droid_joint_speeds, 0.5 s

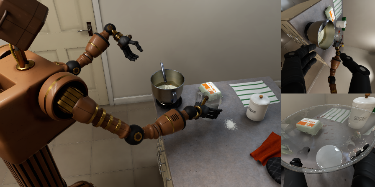R joints 28 34 56 52 -31 65, 760 -581 104, 87 -8 -48, -11 -99 -2, 106, tips 0 -62 146, 23 70 147, 0 63 147, -23 59 147. L joints 56 -13 63 45 -94 123, 720 -73 334, 14 -82 -56, 10 -55 83, 64, tips 0 42 145, 23 -40 147, 0 -40 146, -23 -40 147. Torso joints 893. Camera -358 -1019 1193, 58 51 -64, 63 -78 -5

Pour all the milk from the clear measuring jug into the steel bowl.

[0.08, -0.08, -0.32, 0.22, 0.21, -0.36, 0.27, 0.000, 0.000, 0.000, 0.000, 0.000, 0.000, 0.000, 0.000, 0.000, 0.000, 0.000, 0.000, 0.00, 0.00, 0.00, 0.00, 0.00, 0.00, 0.49, 0.000, 0.000, 0.000, 0.000, 0.000, 0.000, 0.000, 0.000, 0.000, 0.000, 0.000, 0.000, 0.000]
